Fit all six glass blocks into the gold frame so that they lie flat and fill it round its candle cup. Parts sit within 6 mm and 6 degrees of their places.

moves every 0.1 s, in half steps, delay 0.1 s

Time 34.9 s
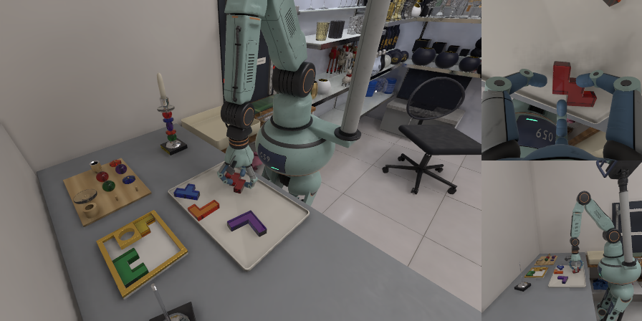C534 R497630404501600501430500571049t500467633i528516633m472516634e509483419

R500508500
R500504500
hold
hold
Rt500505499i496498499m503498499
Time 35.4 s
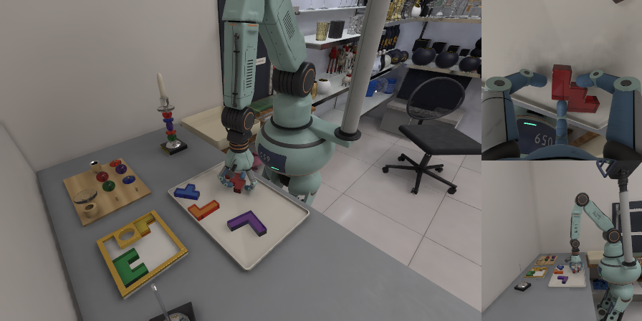C534 R497632404500600501430500571049t500467633i528516633m472516634e508484418

hold
Rm503498499
Ri496497500m505497500
Rt500507500i496497500
Rt500506500i496497500m504497500
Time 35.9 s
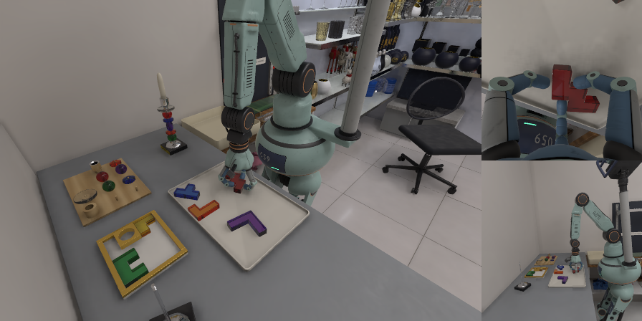C534 R497631404500600501430500571037t500473632i523513633m477513633e508484418

Ri498499500m500500499
Rt500500499i496498498m505497498
Rt500506496i487493492m513492492
Rt500512492i480489486m521488486
Rt500514491i479489484m522489484
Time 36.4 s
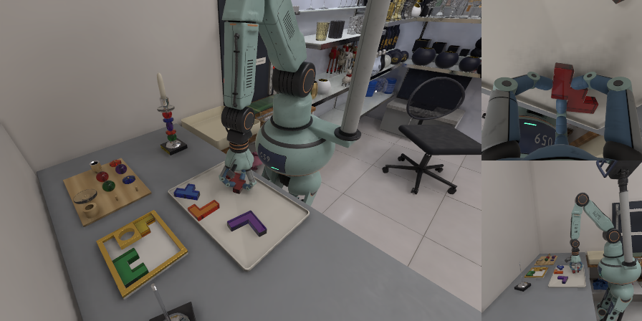C534 R497632404500600501430500571031t500477632i521511632m479511632e508484418

hold
Rm521490485
Ri478488484
hold
R500498500t500510494i482491488m517493489
R500490500t500509495i484492490m515494491
R500478500i484491489
R495456496500502500500
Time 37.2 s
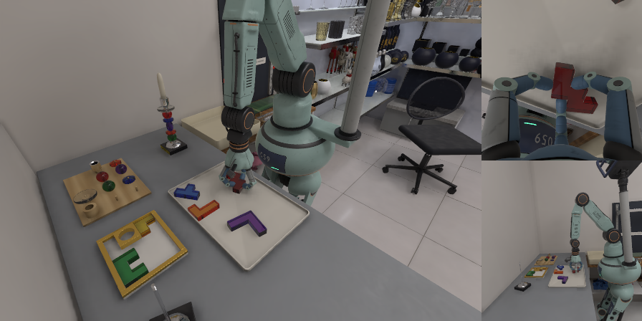C534 R497630404500600501430500571031t500477632i521512633m480511632e509482420

R487440488497504503500
R473438471489508509500t500511493i482490487m517493489
R458444459483512514500t500512492i480489485m519492487
R449454452478514519500t500514491i478488483m521490485
R448464450476514520500
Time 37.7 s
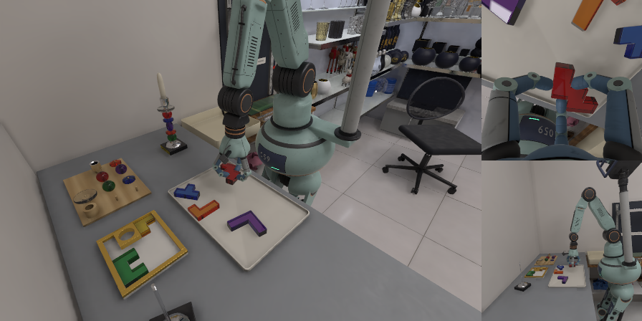C534 R490615397492599491435502576031t500477632i521512633m480511632e518474431

R441472444477514516500
R433478435480514513500m521491485
R427486429488514507500
R424494426494514500500
R422504423499514498500
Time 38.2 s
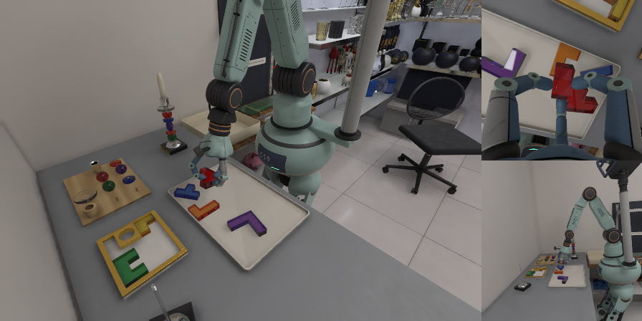C534 R472609379479595477445508583031t500477632i521512633m480511632e514477427

R424512424504512495500
R426520425509510492500
R426526425514510487500
R429530428519510485500
R433532431521508485500
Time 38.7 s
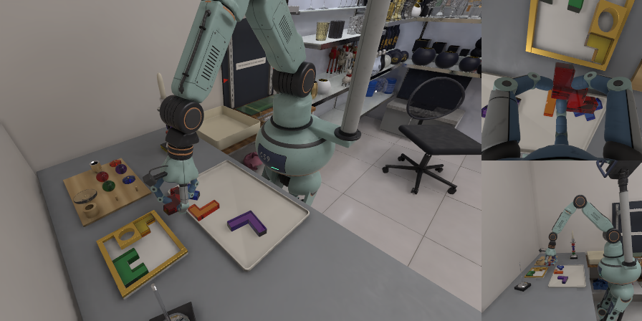C534 R451615359486598487456505590031t500477632i521512633m480511632e500494411

R439534437520506487500
R451532446518506489500
R470524466512504493500
R486516483507500498500
R493506494502500499500
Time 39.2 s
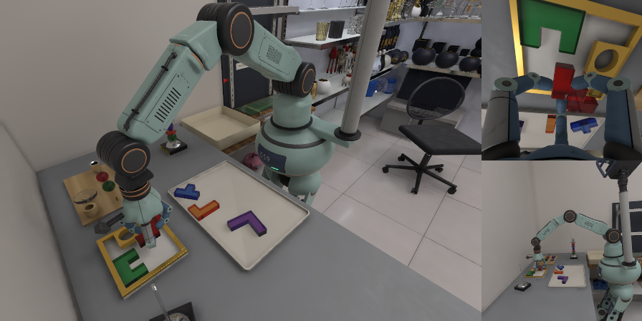C534 R439623346497600505461495592031t500477632i521512633m480511632e490517399

hold
hold
hold
R500500500499500502500m522492486
hold
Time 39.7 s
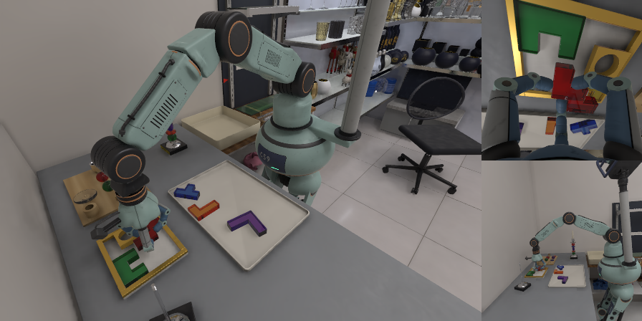C534 R439624346497600505461494592031t500477632i521512633m480511632e490517399

hold
hold
R500500500498500499500
R498502501494502498500
R498504501492502498500
